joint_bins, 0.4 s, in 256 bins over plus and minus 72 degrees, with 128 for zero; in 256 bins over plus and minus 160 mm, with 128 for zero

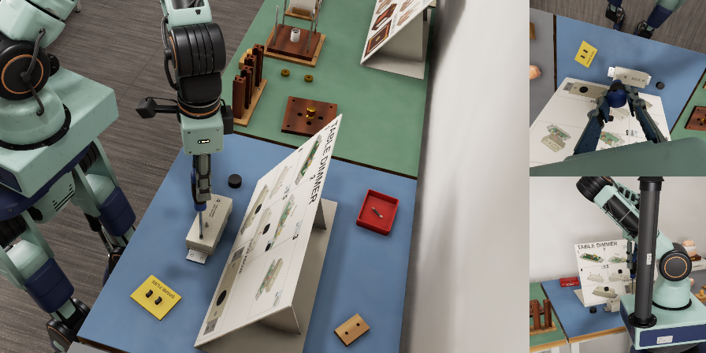R joints -75 48 -93 124 53 70 97, 394 37 1066, 0 0 -100, -63 77 0, 31. Torso joints 431. Base. Camera 710 -442 1750, -25 61 -76, 89 46 7

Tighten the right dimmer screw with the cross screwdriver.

131 145 120 128 139 142 198 0 127 128 128 128
